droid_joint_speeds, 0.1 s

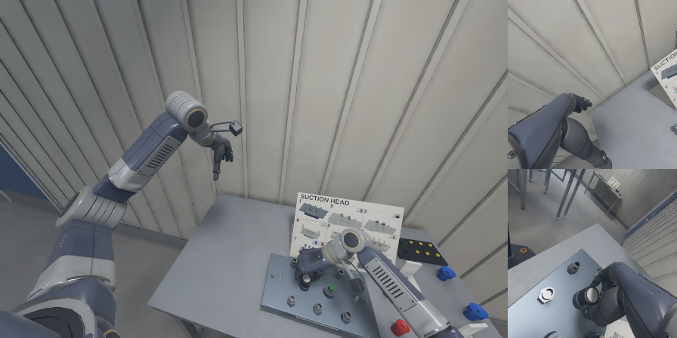R joints 39 47 -74 78 79 -80 -70, 452 -81 120, 0 -1 -100, -17 98 -1, 18, tips 13 24 124, 16 70 125, 7 44 68, -10 40 61, -21 40 55. L joints 44 89 -51 87 63 -99 32, 563 242 467, 0 0 -100, -100 0 0, 96, tips 15 12 123, 21 -106 124, 4 -106 125, -13 -107 122, -28 -104 102. Torso joints 734. Base. Camera 122 23 766, 82 21 -54, 25 -97 0

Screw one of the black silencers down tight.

[0.65, -0.62, -0.24, 0.85, -1.34, 0.55, 1.97, 0.97, 0.010, 0.008, 0.005, 0.000, 0.000, 0.000, 0.000, 0.000, -0.010, 0.000, 0.000, 0.000, -0.008, 0.001, -0.015, 0.00, 0.00, 0.00, -0.01, 0.00, 0.00, 0.00, 0.00, 0.000, 0.000, 0.000, 0.000, 0.000, 0.000, 0.000, 0.000, 0.000, 0.000, 0.000, 0.000, 0.000, 0.000, 0.000, -0.001, 0.000, 0.000, 0.00]
